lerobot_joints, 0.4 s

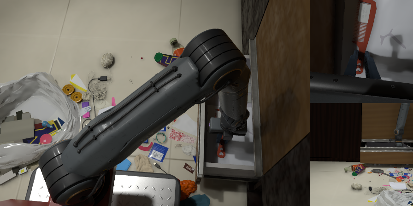R joints 56 57 110 0 13 -57, 478 -424 79, 0 1 -100, 0 -100 -1, 19. Torso joints 81. Camera 28 -255 1321, 43 8 -90, 9 -99 -5
{"j1.pos": 56.5, "j2.pos": 57.3, "j3.pos": 109.7, "j4.pos": 0.1, "j5.pos": 13.2, "j6.pos": -56.6, "grip.pos": 15, "t1.pos": 80.6}

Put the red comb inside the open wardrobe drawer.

{"j1.pos": 56.5, "j2.pos": 57.2, "j3.pos": 109.7, "j4.pos": 0.3, "j5.pos": 13.4, "j6.pos": -56.8, "grip.pos": 31, "t1.pos": 80.6}
